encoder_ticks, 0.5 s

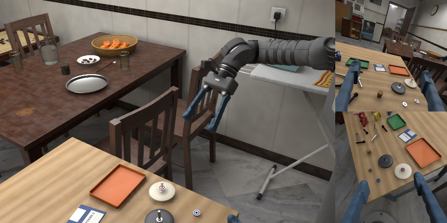R joints 67 46 -61 129 -138 81 10, 502 -48 1051, 43 55 -71, 73 -68 -8, 94. L joints -18 34 39 121 -92 66 -61, 466 396 1054, 81 -59 -7, -57 -81 13, 124. Camera 507 769 1583, 10 -85 -52, -99 -11 -1
2814,2576,1350,3515,483,2969,2161,94,1846,2432,2495,3419,997,2798,1356,124

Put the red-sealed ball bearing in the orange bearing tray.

2712,2482,1290,3323,438,2793,2052,62,1846,2432,2495,3419,997,2798,1355,124
